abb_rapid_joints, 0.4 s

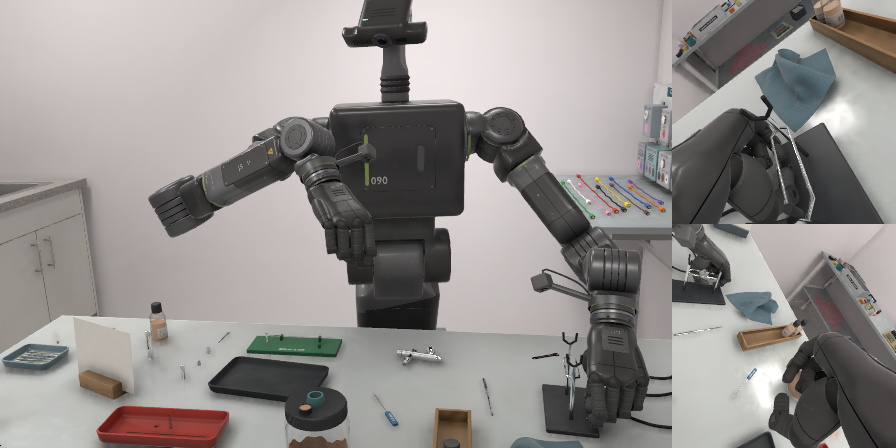R joints 70 39 -57 115 59 -82 36, 469 -91 203, 5 3 -100, 86 50 6, 4, tips 17 33 107, 18 61 108, 6 44 74, -10 40 66, -21 39 59. L joints 36 29 -24 82 39 -65 8, 591 240 7, 4 -11 -99, -98 20 -6, 2, tips 18 -34 106, 18 -59 108, 6 -44 74, -10 -40 66, -21 -40 59. Torso joints 370. Base. Camera 1378 -68 502, -97 -5 -24, -4 100 -4
T_ROB_R: MoveAbsJ [70.0,39.1,-57.1,115.5,58.7,-81.9,36.4], vmax, fine, tool0;
T_ROB_R: g_MoveTo 4.5;
T_ROB_R: Set_thumb [17.4,32.8,106.7];
T_ROB_R: Set_index [18.3,61.0,107.8];
T_ROB_R: Set_middle [6.2,43.6,73.8];
T_ROB_R: Set_ring [-9.8,39.9,65.8];
T_ROB_R: Set_little [-21.1,38.7,59.2];
T_ROB_L: MoveAbsJ [36.3,28.7,-24.1,81.9,39.1,-65.1,7.7], vmax, fine, tool0;
T_ROB_L: g_MoveTo 2.5;
T_ROB_L: Set_thumb [17.8,-34.0,106.4];
T_ROB_L: Set_index [18.2,-59.5,107.8];
T_ROB_L: Set_middle [6.2,-43.5,73.9];
T_ROB_L: Set_ring [-9.6,-40.2,65.7];
T_ROB_L: Set_little [-21.4,-39.6,59.1];
Set_torso [369.6];
Set_base [0.0,0.0,0.0];

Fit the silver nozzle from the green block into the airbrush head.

T_ROB_R: g_MoveTo 4.0;
T_ROB_R: Set_thumb [17.4,32.9,106.7];
T_ROB_R: Set_index [18.3,60.9,107.7];
T_ROB_R: Set_middle [6.2,43.7,73.7];
T_ROB_R: Set_ring [-9.8,39.9,65.9];
T_ROB_R: Set_little [-21.8,39.3,59.3];
T_ROB_L: MoveAbsJ [36.0,28.4,-24.0,82.3,38.5,-65.4,9.0], vmax, fine, tool0;
T_ROB_L: g_MoveTo 2.7;
T_ROB_L: Set_thumb [17.9,-33.9,106.3];
T_ROB_L: Set_index [18.6,-59.1,107.8];
T_ROB_L: Set_middle [6.1,-43.6,73.4];
T_ROB_L: Set_ring [-9.7,-40.2,65.3];
T_ROB_L: Set_little [-21.0,-39.6,58.6];
